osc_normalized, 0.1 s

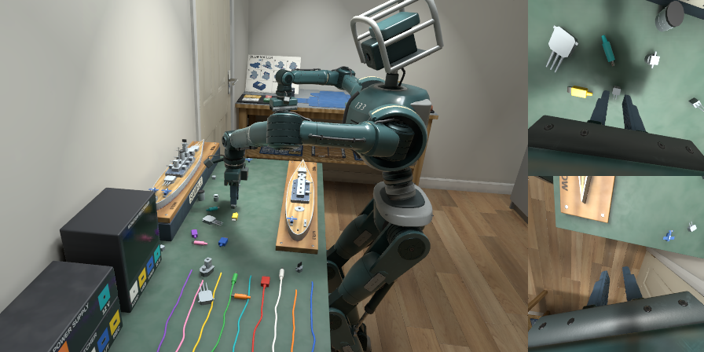R 379 -380 148, -1 0 -100, 91 41 -1, 25. L 504 112 37, 0 0 -100, 1 -100 0, 25. Base. Camera 298 1252 655, 9 -90 -42, -99 -11 3

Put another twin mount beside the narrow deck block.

[0.000, 0.000, 0.000, 0.000, 0.000, 0.000, 0.55, 0.000, 0.000, 0.000, 0.000, 0.000, 0.000, 0.55, 0.000, 0.000, 0.000]
